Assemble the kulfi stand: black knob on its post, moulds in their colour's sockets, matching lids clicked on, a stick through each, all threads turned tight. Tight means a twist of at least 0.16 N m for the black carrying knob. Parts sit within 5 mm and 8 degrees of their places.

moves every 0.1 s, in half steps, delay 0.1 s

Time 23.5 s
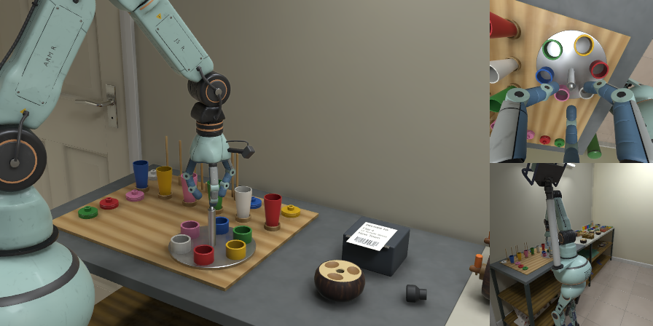C520 R482632560500600500425500434044t500470646i526515646m474515647e430504530

R500500500500454500500
R500500500499414498500
R502500499499396498500
R500500500500390500500
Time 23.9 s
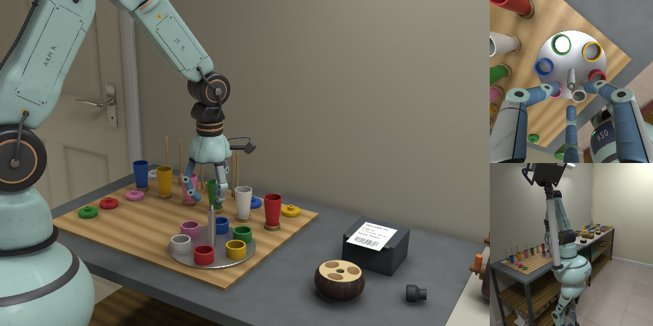C520 R482632559500600500469500405045t500470646i526515646m474515647e430504530

R500500500500390500500
R500500500500392500500
R500500500499390498500
R500500500499390498500
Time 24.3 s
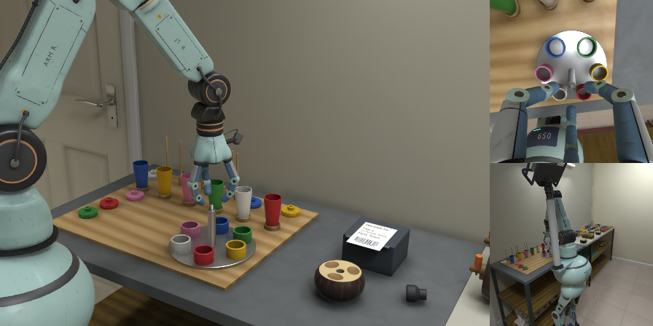C520 R482632559500600500550500413045t500470646i526515646m474515647e430504530

R500500500500392500500
R500500500500392500500
R500500500500390500500
R500500500500390500500
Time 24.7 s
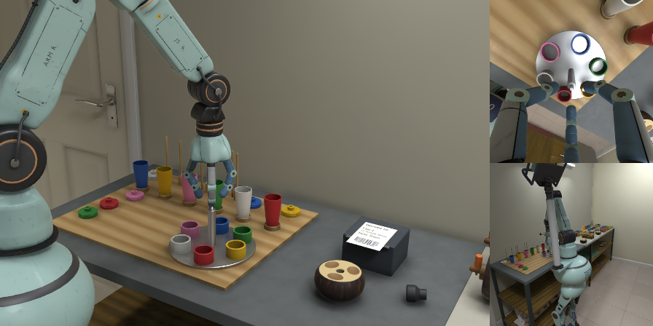C520 R482632559500600500595500468045t500470646i526515646m474515647e430504530

R500500500499390498500
R500500500499392498500
R500500500500392500500
R500500500500390500500
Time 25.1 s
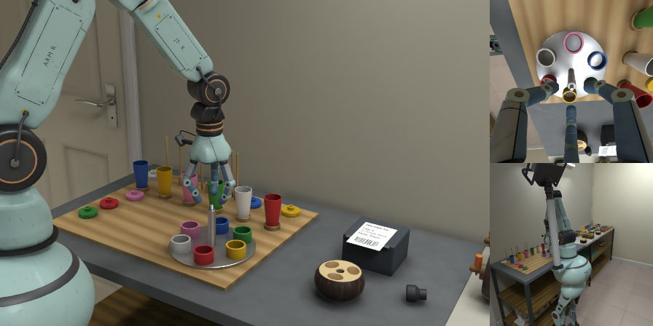C520 R482632559500600500583500556045t500470646i526515646m474515647e430504530

R500500500499390498500
R500500500499392498500
R500500500499390498500
R500500500500392500500
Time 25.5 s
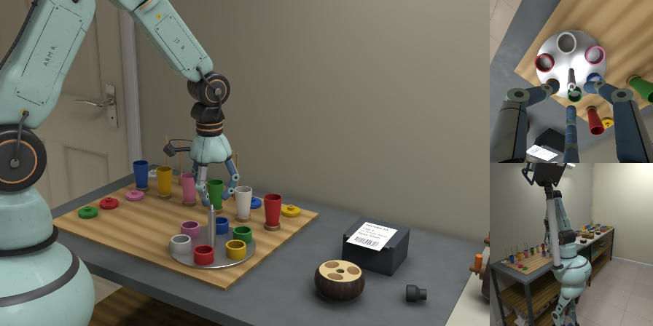C520 R482632559500600500514500599045t500470646i526515646m474515647e430504530

R500500500500390500500
R500500500499390498500
R500500500499390498500
R500500500499392498500
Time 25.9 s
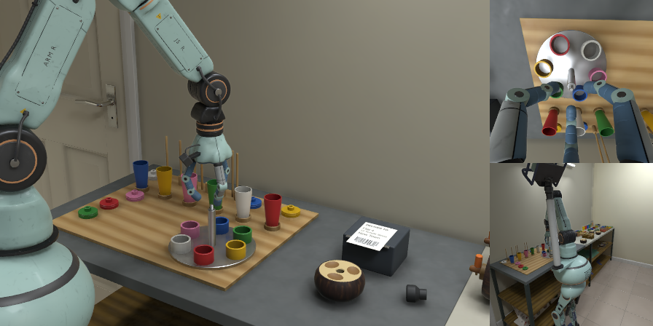C520 R482632559500600500437500577045t500470646i526515646m474515647e430504530

R500500500499390498500
R500500500499392498500
R500500500499392498500
R500500500500396500500t500505500i495497500m505497500
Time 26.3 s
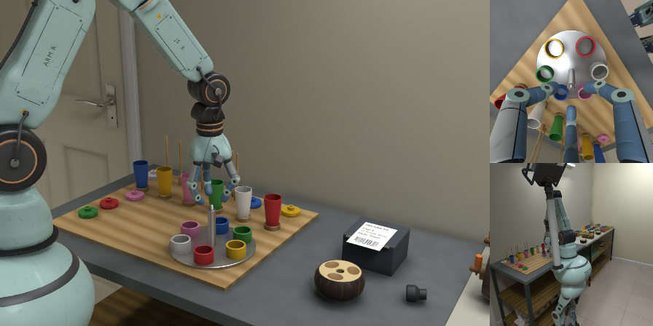C520 R482632559500600500401500516045t500470646i526515646m474515647e430504530

R500500500500430500500t500511500i490494500m510494500
Rt500511500i490494500m510495500
R500500500500536500500t500504499i495497498m506497498
R500500500500586500500t500503500i497498500m503499500
